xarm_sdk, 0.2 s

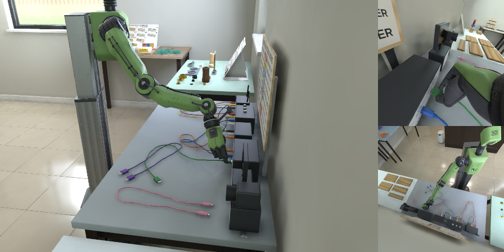R 526 -634 54, 37 -4 -93, -24 -97 -6, 5, tips 13 33 124, 15 61 125, 7 45 63, -10 43 55. Base. Camera 264 -1652 663, 10 91 -41, 99 -11 0
arm.set_servo_cartesian([525.9, -633.8, 53.6, -176.5, -21.3, -15.2])
arm.set_gripper_position(43)
arm.move_thumb(13.3, 33.1, 123.9)
arm.move_index(15.5, 61.1, 125.0)
arm.move_middle(6.6, 44.8, 62.7)
arm.move_ring(-10.3, 43.1, 55.1)
base.move(0.0, 0.0, 0.0)

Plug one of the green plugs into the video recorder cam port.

arm.set_servo_cartesian([530.8, -632.3, 54.3, -175.2, -22.7, -17.4])
arm.set_gripper_position(0)
arm.move_thumb(21.6, 66.9, 108.1)
arm.move_index(22.2, 27.9, 108.1)
arm.move_middle(6.5, 44.8, 62.3)
arm.move_ring(-10.3, 42.8, 54.8)
